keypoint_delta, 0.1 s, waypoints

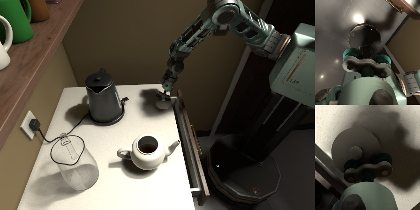R 51 677 708, -28 93 -25, -91 -17 38, 0. L 476 224 440, -7 100 3, -40 -6 92, 40. Camera 1633, 2 72 69, 100 -3 0

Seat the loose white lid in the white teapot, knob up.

R500430450503499495501498490 L501500500500499500500499500
